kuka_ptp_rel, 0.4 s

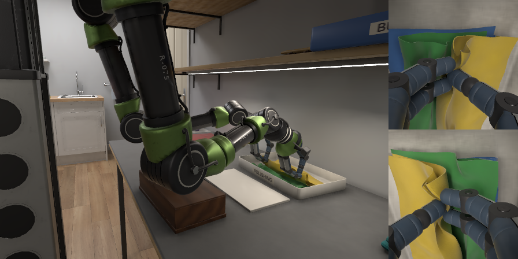R joints -19 7 96 -28 -47 -148, 630 -91 849, 37 -2 -93, -93 6 -37, 0, tips 0 -16 143, 12 -4 143, -12 -4 145. L joints -18 10 93 -18 -43 -160, 653 76 854, 37 -3 -93, 93 -6 37, 0, tips 0 3 144, 12 -6 146, -12 -8 145. Torso joints 617. Base. Camera -7 -608 1147, 44 87 -20, 89 -45 1

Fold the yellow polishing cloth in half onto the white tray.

R: PTP_REL {A1 -0.18, A2 -0.59, A3 0.35, A4 -0.16, A5 -0.03, A6 0.27}
L: PTP_REL {A1 -0.10, A2 -0.61, A3 0.41, A4 -0.11, A5 0.02, A6 0.19}
